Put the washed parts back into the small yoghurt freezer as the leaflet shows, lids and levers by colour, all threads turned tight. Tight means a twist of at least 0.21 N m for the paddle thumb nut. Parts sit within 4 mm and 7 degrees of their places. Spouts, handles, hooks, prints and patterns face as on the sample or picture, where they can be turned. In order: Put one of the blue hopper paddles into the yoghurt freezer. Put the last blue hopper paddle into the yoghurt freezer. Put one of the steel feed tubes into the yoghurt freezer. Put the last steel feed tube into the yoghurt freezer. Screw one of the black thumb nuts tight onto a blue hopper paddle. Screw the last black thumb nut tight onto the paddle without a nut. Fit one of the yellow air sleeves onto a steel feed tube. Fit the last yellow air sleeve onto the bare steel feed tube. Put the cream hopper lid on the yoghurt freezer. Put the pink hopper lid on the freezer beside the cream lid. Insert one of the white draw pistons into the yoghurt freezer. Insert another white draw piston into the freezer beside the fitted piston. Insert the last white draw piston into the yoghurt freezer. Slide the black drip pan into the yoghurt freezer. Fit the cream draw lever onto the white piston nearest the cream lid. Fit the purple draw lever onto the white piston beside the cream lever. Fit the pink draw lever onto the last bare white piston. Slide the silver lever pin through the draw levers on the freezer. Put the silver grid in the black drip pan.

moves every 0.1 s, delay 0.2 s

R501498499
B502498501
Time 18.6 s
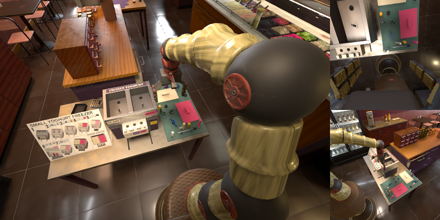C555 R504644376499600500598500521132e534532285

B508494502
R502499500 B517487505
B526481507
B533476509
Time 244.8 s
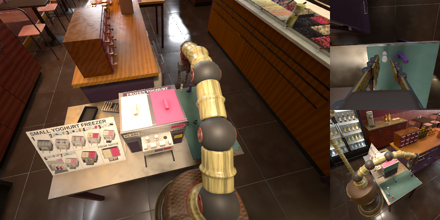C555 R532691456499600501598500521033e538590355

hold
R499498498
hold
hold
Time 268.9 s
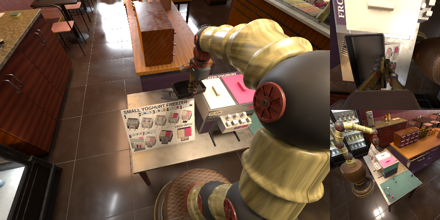C555 R539632370499600501530502405002e543530269

R535500450499505499500
R534504450499504499500
R533509450
R533513450499502499500
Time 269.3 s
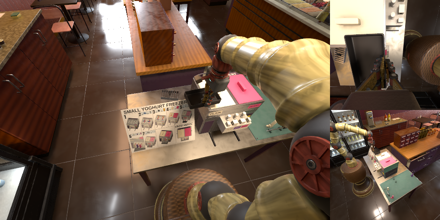C554 R551632353498600501524502403002e542530251

R534517452
R534520453
R534525457
R534529460499500500500
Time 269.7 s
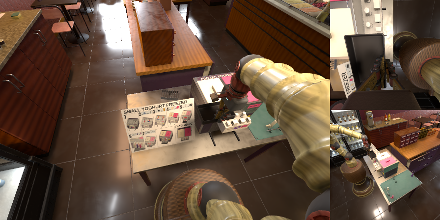C554 R565638334499600502521502402002e536532239

R535534466
R536538471
R536544479
R535547488
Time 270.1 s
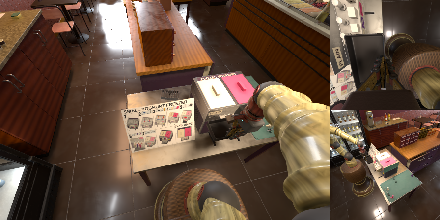C554 R578650320498600501521502402002e532533242

R535548497
R534548505
R533548512
R530548518
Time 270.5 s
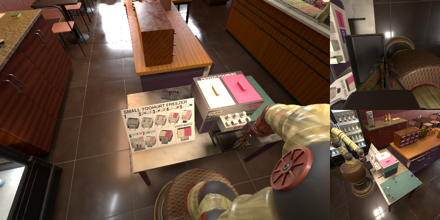C554 R592669316498600500521501402002e543533258

R523549522
R515550525
R507550526
R502548525
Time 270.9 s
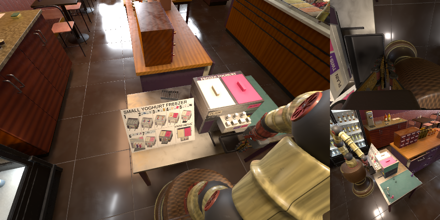C554 R602689323498600499521500402002e561540278

R499540520
R497529514
R498515507
hold
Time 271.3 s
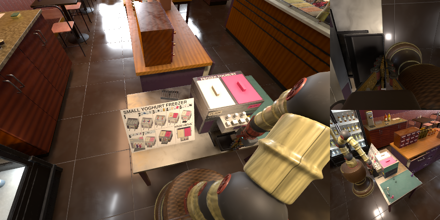C555 R603707332499600499521500402002e570549292

hold
hold
hold
hold
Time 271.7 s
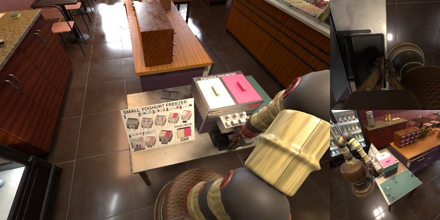C554 R603710334499600500521501402002e571550293

hold
R498498499
hold
hold
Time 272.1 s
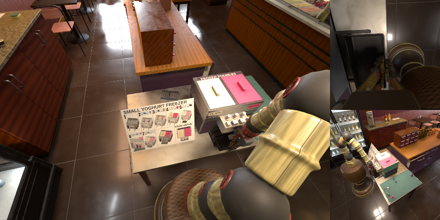C554 R603710334499600500521501402002e571550293

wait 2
R502499500501500497500
R504500501502500495500
R503501502
R501501501501500498500
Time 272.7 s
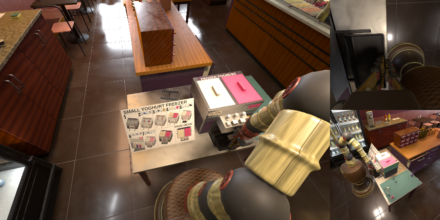C554 R603710334501600501521501402002e571550293

R499501500
R497501498
R496501498
R498502499500500501500
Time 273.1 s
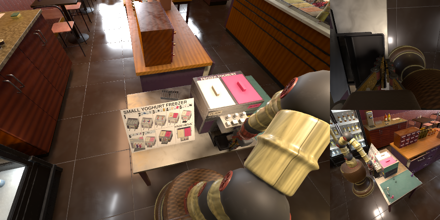C554 R604711334504600502521501402002e570551293

R500504499500500502500
R501504499499500503500
R500505499499500503500
R500504500500500502500
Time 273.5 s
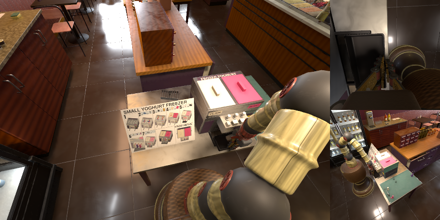C554 R604713334502600501521501402002e573552295

R500503499
R500500499500500501500
hold
hold
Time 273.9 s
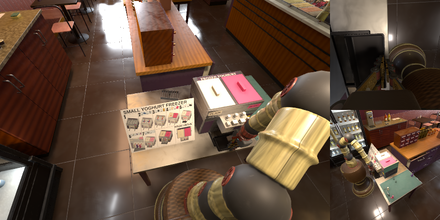C554 R604715334500600501521501402002e574553296

hold
R499499499500500500510
R499499499500500500509
hold
hold
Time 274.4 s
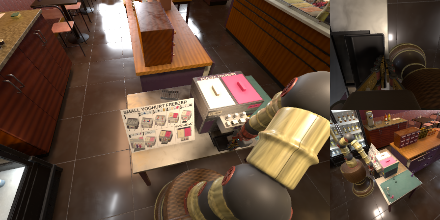C554 R604715335499600501521501402002e574554296

hold
hold
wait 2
R498496502505500501500
R497495507509500502500
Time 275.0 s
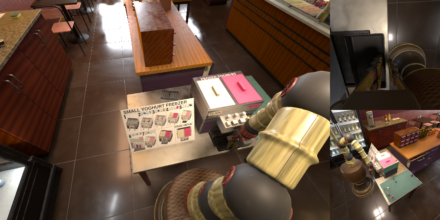C554 R604715334499600501521501402015e574554297

R496495510514500503500
R496496514517500503500
R497497514518500503500
R498498513517500503500
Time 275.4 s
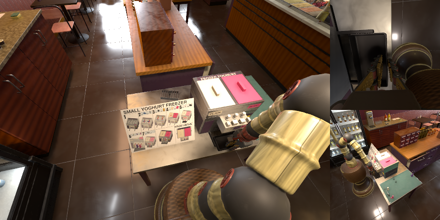C554 R603714338496599514521514403015e573554290

R498498511512500502500
R498498509508500501500
R498498508
R498499505
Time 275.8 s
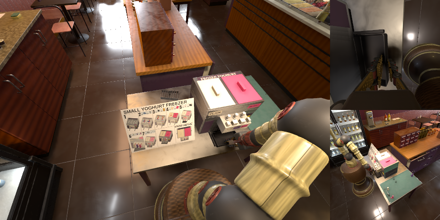C554 R602714343493594533520533408015e569560283

R499498503
R499498500
hold
hold
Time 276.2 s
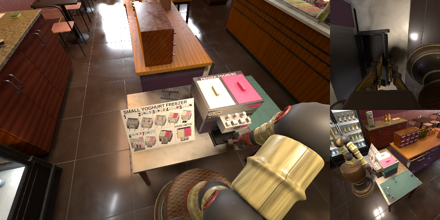C554 R602714345492594534520535409015e568560283

hold
R500489494
R501477490
R502463489
R500455490
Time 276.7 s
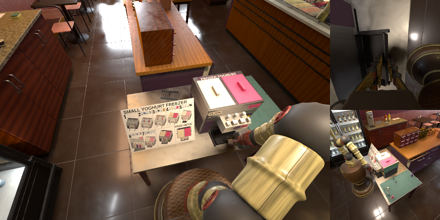C554 R602712344493594535520535409015e566557280

R501449494
R500447497
R500447499
R499447499
